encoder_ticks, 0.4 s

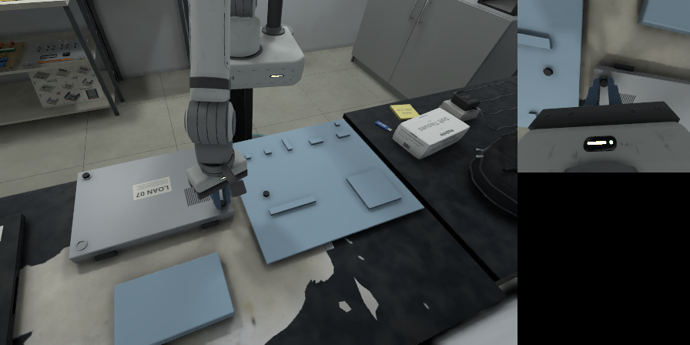R joints 11 46 100 0 34 -37, 606 -104 49, 0 0 -100, 43 -90 0, 14. Torso joints 486. Base. Camera 942 -93 536, -64 13 -76, 17 99 3
2172,2572,3180,2052,2438,1629,14,486,0,0,2048

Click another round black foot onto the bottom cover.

2172,2595,3173,2052,2423,1628,7,486,0,0,2048
